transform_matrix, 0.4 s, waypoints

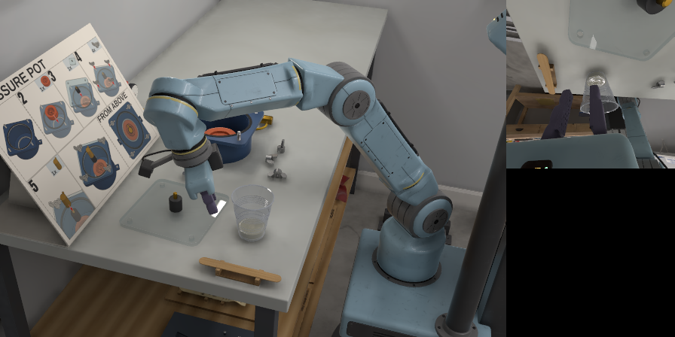R 439 350 95, -28 -11 -95, 41 -91 -2, 27. Camera 132 1173 732, 22 -81 -55, -96 -29 3
matrix: 0.866 0.412 -0.283 0.439 0.397 -0.911 -0.108 0.350 -0.303 -0.018 -0.953 0.095; gripper: 0.027

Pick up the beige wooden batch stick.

matrix: 0.910 -0.019 -0.413 0.428 -0.015 -1.000 0.012 0.421 -0.413 -0.005 -0.911 0.049
